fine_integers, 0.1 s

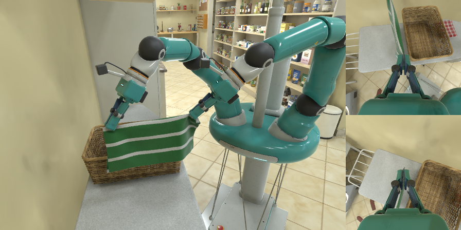R 743 -244 1162, 58 -22 -79, -38 -93 -2, 2. L 558 -83 1162, 41 -59 -70, -82 -57 0, 2. Camera 1051 191 1426, -73 -53 -43, -58 82 -3
74306,-24363,116150,28185,-5605,9775,167,55825,-8256,116185,23087,-11995,9751,175

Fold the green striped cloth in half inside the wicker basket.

74320,-24378,116141,28176,-5609,9782,0,55805,-8237,116191,23081,-12002,9747,183
